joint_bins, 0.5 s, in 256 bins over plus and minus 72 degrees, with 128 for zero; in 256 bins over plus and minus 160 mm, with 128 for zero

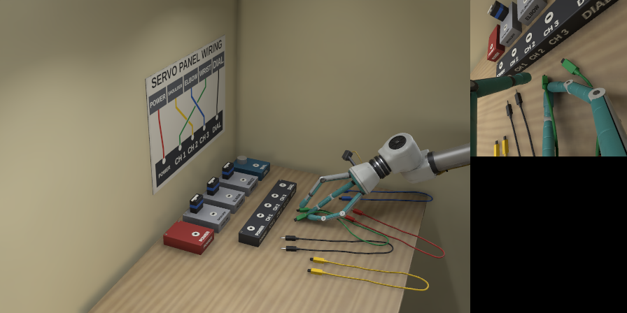R joints 88 106 -103 96 -20 29 -87, 576 -561 780, 75 32 -57, -53 -23 -82, 19, tips 0 -35 199, 4 3 201, -6 3 200. Torso joints 168. Base. Camera 503 700 1587, 19 -87 -46, -97 -22 1

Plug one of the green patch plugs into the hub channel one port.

128 128 128 128 128 128 128 19 128 140 128 131 129 128 127 129 129 128 128 128 128
